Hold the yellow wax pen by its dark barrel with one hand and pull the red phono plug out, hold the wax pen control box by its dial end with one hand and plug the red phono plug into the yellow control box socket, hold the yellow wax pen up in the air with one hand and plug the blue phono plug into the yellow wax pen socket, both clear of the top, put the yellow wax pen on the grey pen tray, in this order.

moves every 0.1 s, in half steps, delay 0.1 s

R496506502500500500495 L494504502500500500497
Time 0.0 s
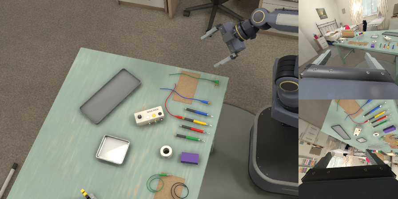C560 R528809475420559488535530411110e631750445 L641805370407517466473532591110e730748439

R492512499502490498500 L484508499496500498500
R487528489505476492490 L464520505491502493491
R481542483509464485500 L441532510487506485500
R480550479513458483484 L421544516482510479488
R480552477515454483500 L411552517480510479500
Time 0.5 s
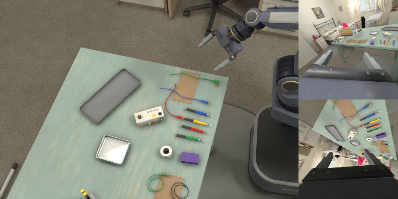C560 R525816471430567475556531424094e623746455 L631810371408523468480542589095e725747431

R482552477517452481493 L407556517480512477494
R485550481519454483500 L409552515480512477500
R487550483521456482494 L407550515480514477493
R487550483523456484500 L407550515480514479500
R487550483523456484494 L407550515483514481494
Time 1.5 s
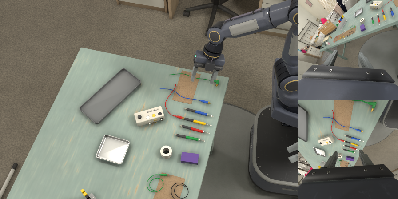C560 R520840461474592472596527498062e593743463 L587833377413546481520567572062e685749410

R487544489530458494493 L405534513487520487492
R487542487530460496500 L405532513487520489500
R487542485532460498492 L405528515487522491491
R487540485530460500500 L407524517487524493500
R489536487526464502500 L415518514490522497500
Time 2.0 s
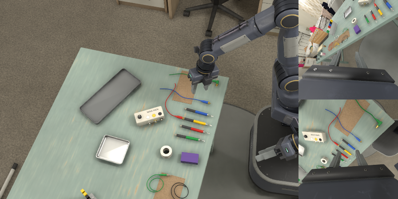C560 R517851457485599493588516544046e580745463 L560842381416554492541572556044e665763396

R489534487522468502492 L421512516490520499491e520584386
R487536485524466504500 L415504518490522501500e514606389
R484540479529460506491 L403498521488526503493e495616412
R482544475529456510500 L398490530486530505500e478608444
R480544471525456514500 L400484534487532509500e472594470
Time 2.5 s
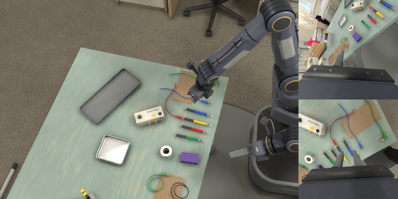C560 R515860452481598510571507571029e573747463 L540844385416554503551576541028e661787376

R477544466523458516500 L405474539487532515500e467578488
R477546458521456518500 L409470545487530519500e466572499
R477542456518460521500 L425468540489524519500
R479538457513466519500 L442474532491518515500
R486522473507478514500 L465482517495510510500
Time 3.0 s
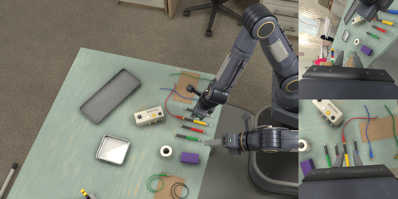C560 R510871442461590517540500592029e559753461 L520837394413546520549585520028e645811377

R491508489
R496502500
hold
R496504502
R492516505
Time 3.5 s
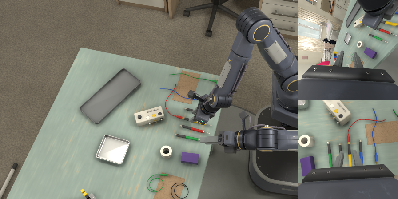C560 R509873439456588516533500594029e556755459 L517836396412543522547587517028e642815379

R489530509
R487538511
R487540509 L494500500
R486536507
R488530505
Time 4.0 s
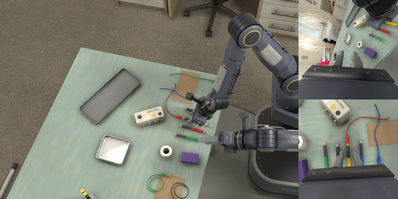C560 R506881441456588516533500594029e548760458 L517836396412543522547587518028e642814379

R492518503
R496508500
R496504500500502500471
hold
hold
